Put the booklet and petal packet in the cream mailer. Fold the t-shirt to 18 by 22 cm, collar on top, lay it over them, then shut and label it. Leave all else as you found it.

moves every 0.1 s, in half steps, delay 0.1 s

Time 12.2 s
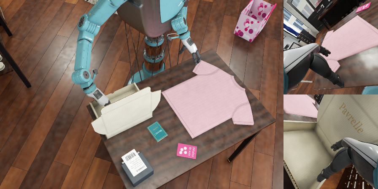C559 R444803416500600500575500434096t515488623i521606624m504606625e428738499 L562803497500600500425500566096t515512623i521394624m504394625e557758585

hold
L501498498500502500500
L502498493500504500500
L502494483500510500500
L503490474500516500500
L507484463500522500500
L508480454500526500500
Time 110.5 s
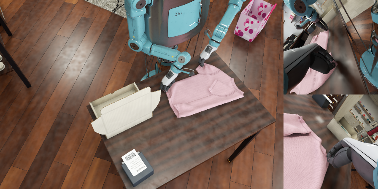C559 R531830460499600499418499443000t515543621i521557624m504557624e488780509 L589830507498600498561502580000t517457621i520443624m504444623e641762585

Rt503521491i499487495m500493497 Lt502478489i499519492m500506497
Ri499489496 Lt501477489i498519491m500507497
Rt502509496i500492497m500498499 Lt500484493i496514494m500504498
Rt502504499i500495499m500501501 Lt501492497i493505498m500503499
Rt502501500i500497499 Lt501496499i494503499m500501500
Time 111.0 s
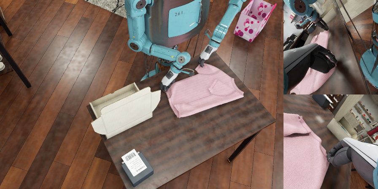C559 R531830460499600499418499443000t514548621i520555624m504553623e488780509 L589830507498600498561502580000t515455621i526448623m505444623e641762585

Rt501498501i500499500m500502501 Lt503500501i498503500m500501501
Rt501498501 Lt503502502i499502500m500500501
Rt501497501i500501501m500502501 Lt503502502i500501500
Rt501497501i500502501 Lt503502501
Rt500496501
Rm500501501 Lt502501500
Ri500503501 Li499500500
Rt500497501 Lt502498500i499501500
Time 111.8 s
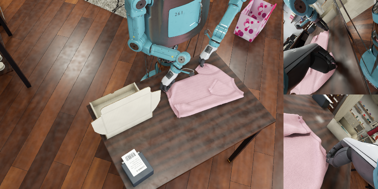C559 R531830460499600499418499443000t515542623i521555624m504556625e488780509 L588830507498600498561502580000t514461623i521447625m504444625e641762585

R499504498t500496501i500504501m500502500 Lt502489497i499507498m500503499
R498504499501500498500t500494501m500503500 Lt504478491i499514494m500507497
R497504497t500489501i500508501m500507500 Lt505471486i499519491m500510496
R497504497503500497500t500492502i500505502m500503501 Lm500509496
R498504499503500497500t501486502i501512502m500508501
R496504499503500497500i501510502m500506501 Lt506472486i500520490
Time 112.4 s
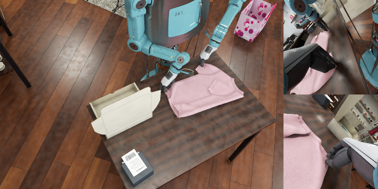C559 R530830459501600501418501443008t515536624i521557624m504560625e488780509 L588830507498600498561503580000t513458623i519447625m504447624e641762585

R495504497501500498500t501485500i501515501m501510500 Lm501508496
R495504497501500498500t500491500i500511501m501505500
R495506497501500498500t500489500i500515501m501509500
Rt500495500i500513501m500507500
R496506499t500499500i500514500m500509500
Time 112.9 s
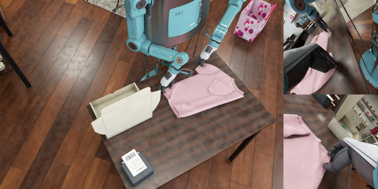C559 R530829459503600502418504443034t515520624i521569625m505570625e486780510 L589830507498600498561503580000t513458623i520447625m504446624e641762585

R496506499t499500500i500514500m500508500
R496506499t500501500
R495506497t500498500i500511501m499506501
Rm499504501
R496506499t500501500i500506501m499504501
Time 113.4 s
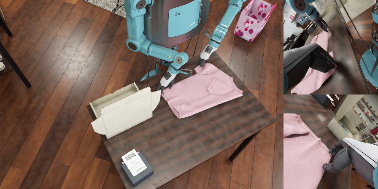C559 R529829459503600502418504443045t515519624i521580625m504580625e486780510 L589830507498600498561503580000t513458623i520448625m504446624e641762585

Rt500508499i500496500m500498500
R496508499t501516497i500489499m500494499
Rt502524494i500484498m500491498
Rt501518495
Rt500507499i500493500m500496500
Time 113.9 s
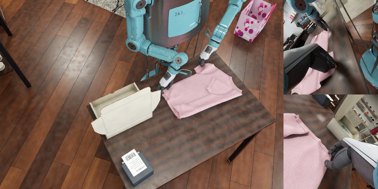C559 R529830458503600501418503443020t517537621i521570624m504573624e485780509 L588830507498600498561502579000t513458623i520448625m504446624e641762585

R501504502t499497502i500499501m500498501
Rt499493503i500502501
Rt499494503m500499501
Rt500496502i500502501
Rt500497502i500502501
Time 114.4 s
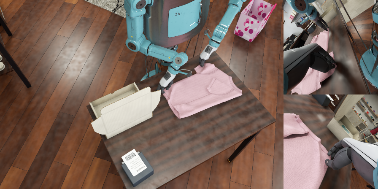C559 R529830458503600502418504443018t515535623i521566624m504570624e485780509 L589830507498600498561503580000t513458623i520448625m504446624e641762585

R501502502t500498501
R502500501t500497501i500503501
R502498501501500502500t500494501i500505501m500501501
R504494501499502502500t500493501i500503501m500500501
R505492503499502502500t500486500i500507500m500506500
R505492503499502504500t500487500i500507500m500506500
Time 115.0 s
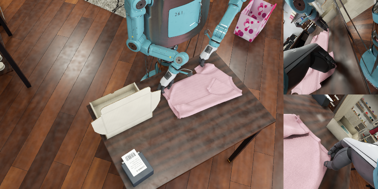C559 R529829459502600501417502444027t515528625i521570625m504571626e486780509 L588830507498600498561502580000t513458623i520448625m504446624e641762585

R506496500497500505500m500506500
R508500500497500503500
R506502500499500502500
R506502500499500502500
R504504501499500502500
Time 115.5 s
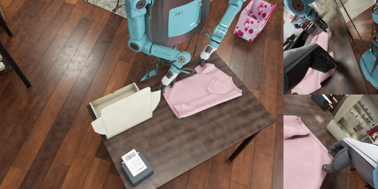C559 R531828459499600500417499444045t515516624i521577625m504577625e489780509 L589830507498600498561502580000t513458623i520448625m504446624e641762585

R502506501
R500506500
R500504500
hold
hold
R500502500
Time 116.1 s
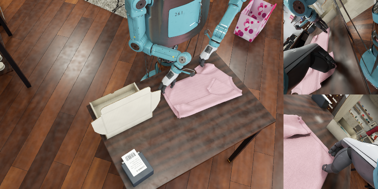C559 R531829459498600499417498444045t515516624i521577625m504577625e489780509 L589830507498600498561502580000t513458623i520448625m504446624e641762585

R500504500
R500506500
R500508500
hold
R498506501
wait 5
Ri501501500m501500500
hold
hold
hold
R500504500499502502500
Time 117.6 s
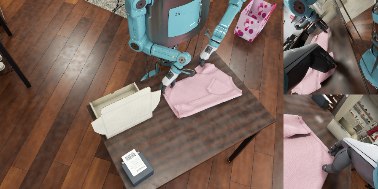C559 R531829459499600499417498444046t515516624i522577625m505577625e489780509 L589830507498600498561503580000t513458623i520448625m504446624e641762585

R501500502t500501501
R499498502499502502500m499501500
R499496504499502504500t500501500i499500500m499500500
R498496507
R498498509499502502500
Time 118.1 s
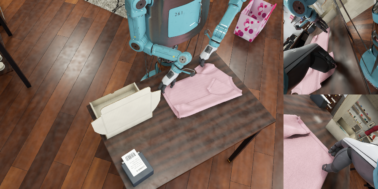C559 R531829460496600498416496446045t515517625i521578625m504577625e490780509 L588830507498600498561502580000t513458623i520448625m504446624e641762585

R496502509t500499500
R498504507
R499506502
R500506500
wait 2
R498506501
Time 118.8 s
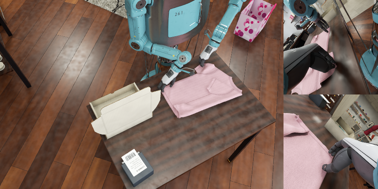C559 R530829461496600498416495446045t515517625i521578625m504577625e490780511 L589830507498600498561502580000t513458623i520448625m504446624e641762585

hold
R500506500t500498500
R500508500
hold
Rt500498500
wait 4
R501506502t500503500i500498500m500499500
Rt501513498i500492499m500495499
R503506503t502523495i500485497m500492498
Rt503531491i500480495m501489497
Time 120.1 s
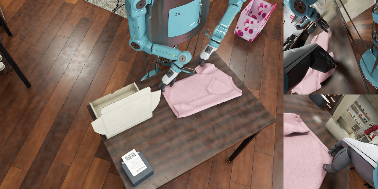C559 R531829462497600498416496446036t515522623i521573625m504575625e490780511 L589830507498600498561503580000t513458623i520448625m504446624e641762585

R502506501499500502500t502526492i500483496m501489498
Rt501514496m500491499
R504502501t500505499
R502504501t500501501i499495500
R502506501t499499502i500497500m500498501
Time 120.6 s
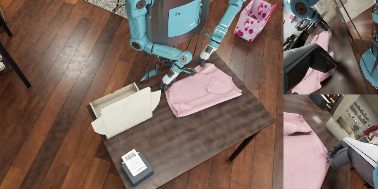C559 R531830462495600497416495446000t517545618i521559622m504561622e491780511 L589830507498600498561502580000t513458623i520448625m504446624e641762585

R503506503t499496503i500499501m500499502
R505508505i500499500
Rt499496502i500500501m500499501
R505508505t500501500i500496500m500497500
Rt500502499
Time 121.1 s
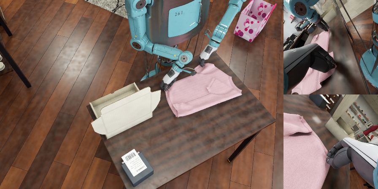C559 R532830462495600497416494447002t516542621i521559624m504560624e491780511 L589830507498600498561502580000t513458623i520448625m504446624e641762585

R505508505t501511496i499490497m500494499
Rt502517493i499487495m500493498
R505506505t502519491i499485494m500493497
Rt503520490i500484493m501494497
R504508505t503521490i500483493m501494498
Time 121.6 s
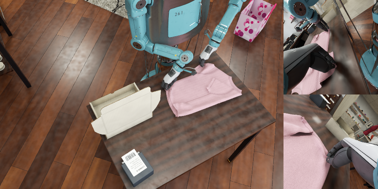C559 R533830463495600497416494447000t516544621i520557624m504555623e492780511 L588830507498600498561502580000t513458623i520448625m504446624e641762585

R504508505
R505506503i497483493m500494498
Rt501521490i496482493m500493497
Rt502521489
R499508504i500481492m500493497
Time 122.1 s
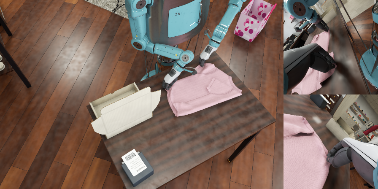C559 R534830463495600496416494447000t515545621i519557624m504553623e493780512 L589830507498600498561502580000t513458623i520448625m504446624e641762585

Rt504522489i502480492
hold
hold
Rt504523488m501494497
Rt504524488m501493497
Ri503480491
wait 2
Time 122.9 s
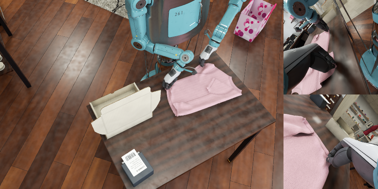C559 R534830463495600497416494447000t516544622i518556625m504552623e493780512 L589830507498600498561503580000t513458623i520448625m504446624e641762585

Ri498480491
hold
hold
hold
hold
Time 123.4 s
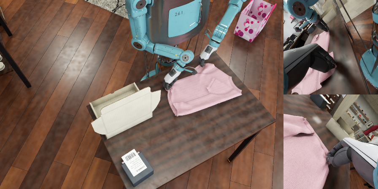C559 R534830463495600496416494446000t517545622i519556625m504549622e493780512 L589830507498600498561503580000t513458623i520448625m504446624e641762585

Rt502524488
hold
hold
Ri500479490m500495497
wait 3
Rm501495498
hold
hold
Rt500524487
L502502499
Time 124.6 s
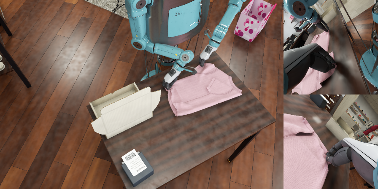C559 R534830463495600497416494447000t519546622i523555625m504549622e493780512 L589830507498600498561503580000t513458623i520448625m504446624e641762585

R499506498 L503496497502500499500
R499504498504498501500 L504488493502500501500
R501502498504496501500 L503480489502500501500
R501500496504496501500 L505476486504500501500
R501496496504496501500 L506472486505500503500
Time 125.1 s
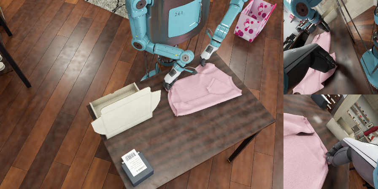C559 R534830463495600498417495445000t519546622i524555625m504548622e493780511 L589827506498600500561501580000t513458623i520448625m504446624e642761584

R501494496504496501500 L508470483505500503500
R501492496502496501500 L509470481505500503500
R501490496502496501500 L508468477505500503500
R500488494504494501500 L512466474505500503500
R502490493504494501500 L513466472505500503500
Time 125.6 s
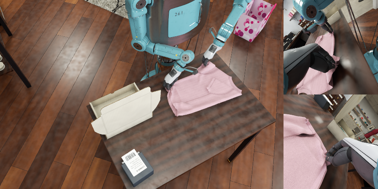C559 R534827462494600502419496442000t519546622i524556625m504548622e493780510 L591819501496600504561499580000t513458623i520448625m504446624e645760578

R502490493504494501500e504500499 L514468469507500504500
R502490493504494501500e507500502 L513468465507500504500
R502490491506494500500e509498502 L517470462505500505500
R503490489504494501500e508498500 L518474460505500505500
R504492491504494501500e508500498 L519480457507500504500
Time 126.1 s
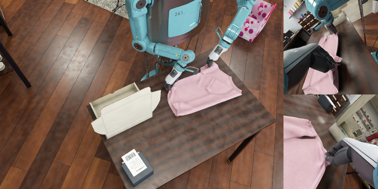C559 R534825460493600506422498437000t519546622i524556625m504548622e494780509 L595810492492599510561497579000t512458623i520448625m504446624e648759570

R504494491504494501500e507500496 L519484455507500504500
R504494491506494500500e507500494 L519488455507500502500
R503494489507494502500e506500492 L519492455507500502500
R501496489505492503500 L519500457507500504500
R503498489504492501500 L518506458507500504500
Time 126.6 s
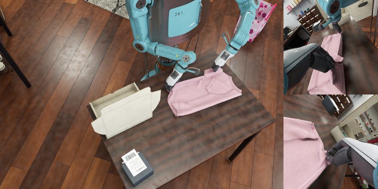C559 R535823458491599510426500433000t519546622i524556625m504548622e496780508 L600807481489598517561494579000t512458623i520448625m504446624e648758558

R504500491504494501500 L518510458507500502500
R502500491504494501500 L518514460505500503500
R502502491504494501500 L517520462505500505500
R502504491504494501500 L515522465507500502500
R502504493504494501500 L514524467507500502500
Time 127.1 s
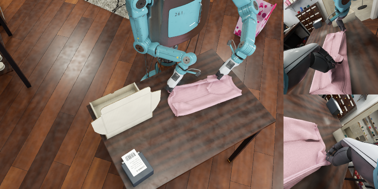C559 R536823456490599513430502429000t519546622i524556625m504548622e496780505 L604810471485596522561491579000t512458623i520448625m504446624e645758547

R500504494506494500500 L513526472505498503500
R501504496504496501500 L512528476505498503500
R503506495504496501500 L510528476
R503506495504494501500 L509526479504500501500
R501504496 L508526483505500503500
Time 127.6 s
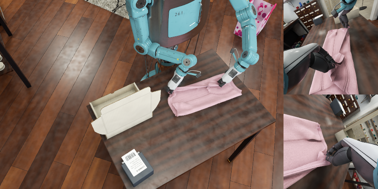C559 R536824454488598517434505425000t519547622i524556625m504548622e497780503 L608818463483595527561489578000t512458623i520448625m504446624e641758538

R501504498502496501500 L506524486
R501504498502496501500 L507522488502500501500
R501504498 L506518490
R499504498502498499500 L502514493502500501500
L501508496
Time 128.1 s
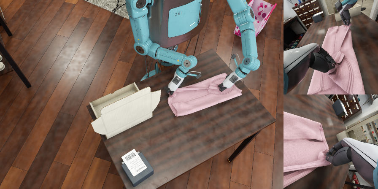C559 R537825453486597519436506423000t519547622i524556625m504548622e497780502 L609823460481593531562487578000t512458623i520448625m504446624e637758532

hold
hold
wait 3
L502500501
hold
hold
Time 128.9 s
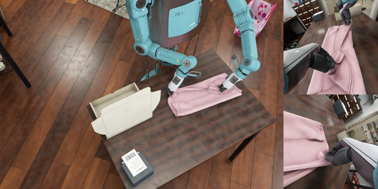C559 R536825453486597519436506423000t519547622i524556625m504548622e497780502 L609824460480593531562487578000t512458623i520448625m504446624e636758531

hold
R499500498t500520490i496482492m500497498 L500502500t506476488i500517492m500507496
Rt498507496i497490496m500502500 Lt504488496i500507497m500503499
R497500497t497492502i498501500m500509503 Lt503504500i501496500m500496500
Rt497490502i499501500 L501502498t503506502i502495501m501496501
R497500497t497484503i499506500m500514503 Lt504512502i502490501m501492501
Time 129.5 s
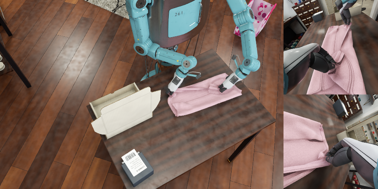C559 R536825453486597519436506423000t517543623i522557626m504553624e497780502 L609824460480593531562487578000t513459623i520446625m504444625e636758531

R495500497t498489502i499503500m500506501 Lt502508502i501494501m500496501
Rt499491501i500507500m500507500 L500502500t501508500i501493500m500494500
R498502499t500499500i500502500m500501500 Lt500501500i500499500m500499500
R497502497t501496500i500506500m500505500 L500502500t500505500i500495500m500495500
R497500497t501500499i500502500m500501500 Lt500501500i500499500m500499500
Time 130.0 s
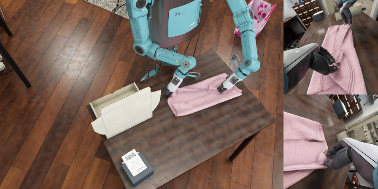C559 R535826452486597519436506423018t515530625i521563625m504563625e496780502 L610824460480593531562487578017t516469625i521437626m504437625e636758530

R497498497t500494500i500506500m500506500 L499502498t500506500i500494500m500494500
L501500498
R498496499500498500500t500496500 L501492498
R498490501498496499500 L503482497t500501500i500499500m500499500
R498484501495496495500 L503468495t500502500i500499500m500498500
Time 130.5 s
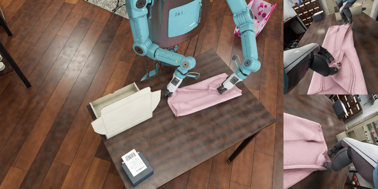C559 R535825451487597519437506422029t515525625i521569625m504569625e496780501 L610824459480593531562487578029t515475625i521431626m504431625e635758530

R498478501492494492500 L503460495
R499474502491492490500 L501464498498502499500m500499500
R499476502491490490500m500499500 L499476502493506496500
R499482502489490491500 L495486512488510495500
R501486504490490492500t500503500i500497500m500497500 L493492519486510494500t500499500
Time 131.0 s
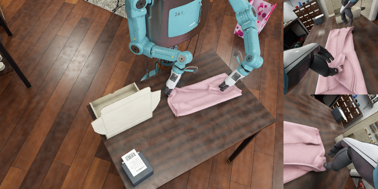C559 R535819452493599511443505418029t515525624i521569625m504569625e490780504 L610816459483595528563489576031t515477625i521430626m504430625e639756531

R501490512492488494500t500504499m500499499 L490494525486510494500
R502492522492488494500t501512497i500492498m500496498 L488494530486512494500
R503496532492488494500t500503500i500496500m500495500 L485496537486512494500
R504496536493488496500t500501501i500496500m500497501 L484498540486510495500
R502498531495492497500t499499502m500497501 L486500533489508497500
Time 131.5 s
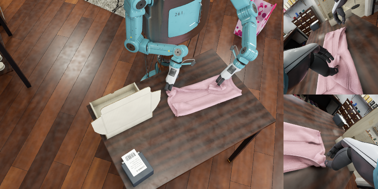C559 R535817457498600502453501412016t516532623i521563625m504564625e483780508 L607814466492598516570494571031t515476625i521430626m504430625e643758542

R501500520498494499500t500499500i500499500m500499500 L492500523493504498500
R501500510t501510497i500494498m500496498 L495500512
Rt500502500i500500501m500499500
Rt500507498i500497499m500498499
Rt501511497i500494498m500497499
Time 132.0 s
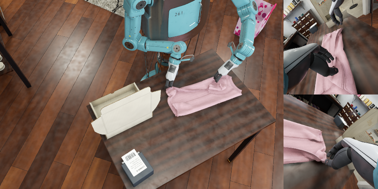C559 R536816460499600500456500410010t516535623i521560625m504561624e480780511 L606814470494599512572496569030t515476625i521430626m504430625e645759548

Rt500497501i500501500m500500501
R504502507 L496504501
R511504518502498501500t499491503e502500501 L490512503498498499500
R516510527505496503500 L487520506
R521514530507494502500 L485524504498496499500
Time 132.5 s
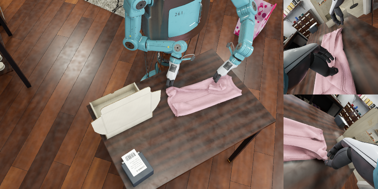C559 R537817463499600502457501410012t515533624i521561625m504561625e481780512 L604816471494599511572496570030t515476625i521430626m504430625e644760548

R519518526509494502500 L488528501498494499500
R515522517507496502500 L490530501498494499500
R508528506505498503500 L495528495
R504530499 L498528492
R504526493 L502522491
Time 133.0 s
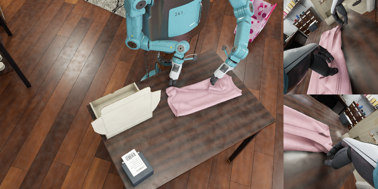C559 R540823468496600507460505409014t515532625i521561625m504561626e484780513 L602823470494599510569497572030t515476625i521430626m504430625e641763549

R504520493 L504516493499500498500
R502510493 L504508493
R500504492 L502504493
R498500486 L503500489
R497500480 L508500483
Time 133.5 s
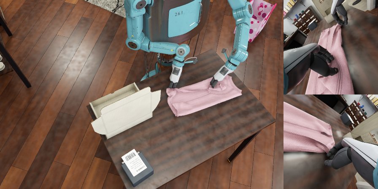C559 R541827466496600507460505409014t515532625i521561625m504561626e485780512 L603826468495599509569497572030t515476625i521430626m504430625e639763547

R497500472 L510500476
R497500468 L511500472
R496500464 L512500468
R494500462e497500472 L514500467
R493500460 L514500467
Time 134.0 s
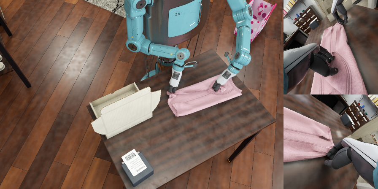C559 R540827458496600507460505409013t515532625i521561625m504561626e485780508 L606826461495599509569497572030t515476625i521430626m504430625e638762542

R491500461 L516500467
R491500459 L515500465
R490500457 L515500463
R489500453 L516500460
R490500457 L515500463
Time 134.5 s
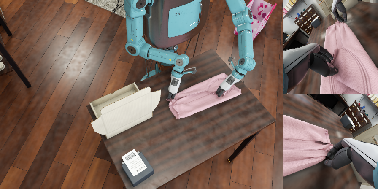C559 R538827447496600507460505409013t515532625i521561625m504561626e485780501 L610826452495599510569497572030t515476625i521430626m504430625e635760532

R492500465i500501501 L512500470
R495500474499498498500 L512498476
R500494485497494497500 L510494483
R505486496493490498500 L509486489
R511476503493488496500 L512478497
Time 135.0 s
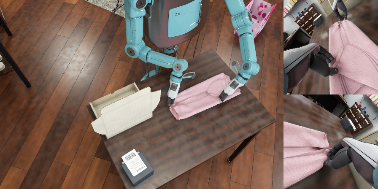C559 R537826439497600506463505407014t515532625i521561626m504561626e484779497 L613825445495599509569497572030t515476625i521430626m504430625e631757524

R514468506493488496500 L515470500
R517468508495490495500 L513470501
R515472508495494497500 L511472501
R512480507498496499500 L507480502
R507488504498496499500 L504488501
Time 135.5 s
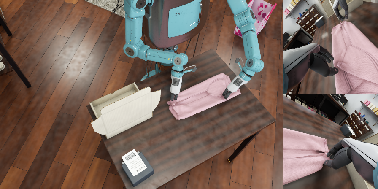C559 R541818441500600500471500404014t515532625i521562626m504561626e483779498 L616818445495599509569497572030t515476625i521430626m504430625e635755525

R504494501 L502496501
R501498502500500500500
hold
R500500500
Rm500501500
R499500498500498500500
R499500498500496500500t500498500i500501500m500502500e494498491
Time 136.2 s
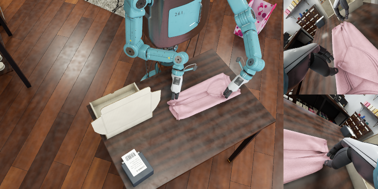C559 R541817441500600500472500404014t515532625i521562626m504561626e483779498 L616817446495599509569497572030t515476625i521430626m504430625e636755526

R501500498500492500500i500502500m500502500e489496489
R501500496500488500500
R500500494500482500500t500496500i500504500m500504500
R500500494500480500500t500499500i500501500m500501500
R500500492500478500500t500494500i500506500m500506500
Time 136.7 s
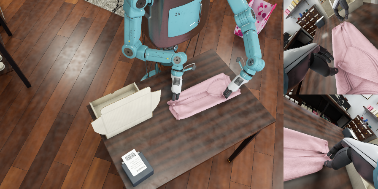C559 R542817440500600500481500402019t515530625i521564626m504564626e480778495 L616817446495599509569497572030t515476625i521430626m504430625e636755526

R500500492500476500500t500499500i500501500m500501500
R500500492500476500500t500494500i500506500m500506500
R500500492500478500500t500499500i500501500m500501500
R500500492500478500500t500494500i500506500m500506500
R500500492500476500500t500499500i500501500m500501500
